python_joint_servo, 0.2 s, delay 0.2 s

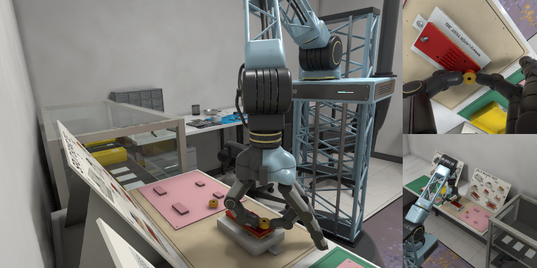R joints -1 58 24 87 -32 42 -83, 782 216 40, 1 0 -100, -53 85 0, 19, tips 0 -23 157, 30 98 175, 0 19 160, -30 103 173. Torso joints 567. Camera 1173 480 357, -64 -73 -24, -74 67 -6
arm.servo_j([-0.011, 1.010, 0.425, 1.519, -0.551, 0.725, -1.448])
arm.gripper.move(0.019)
arm.move_thumb(0.000, -0.023, 0.157)
arm.move_index(0.030, 0.098, 0.175)
arm.move_middle(0.000, 0.019, 0.160)
arm.move_ring(-0.030, 0.103, 0.173)
torso.move(0.567)

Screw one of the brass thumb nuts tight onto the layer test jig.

arm.servo_j([-0.122, 0.975, 0.247, 1.520, -0.322, 0.678, -0.804])
arm.gripper.move(0.004)
arm.move_thumb(0.000, -0.019, 0.155)
arm.move_index(0.030, 0.095, 0.176)
arm.move_middle(0.000, 0.010, 0.155)
arm.move_ring(-0.030, 0.095, 0.176)
